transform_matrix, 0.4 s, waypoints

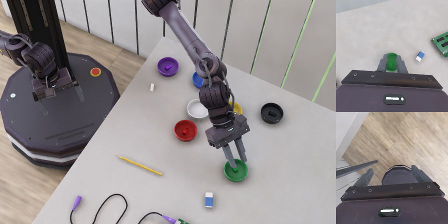R 379 -1 790, 22 13 -97, 1 -99 -13, 110. L 777 412 871, 67 14 -73, 20 -98 0, 26. Camera 1306 -24 2219, -47 19 -86, 35 94 2
right matrix: 0.976 0.015 0.217 0.379 -0.014 -0.991 0.132 -0.001 0.217 -0.132 -0.967 0.790; gripper: 0.110
left matrix: 0.714 0.204 0.670 0.777 0.152 -0.979 0.136 0.412 0.684 0.004 -0.730 0.871; gripper: 0.026

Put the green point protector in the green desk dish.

right matrix: 0.978 0.014 0.206 0.380 -0.013 -0.992 0.129 -0.001 0.206 -0.129 -0.970 0.790
left matrix: 0.714 0.203 0.670 0.773 0.151 -0.979 0.136 0.410 0.684 0.004 -0.730 0.884; gripper: 0.066
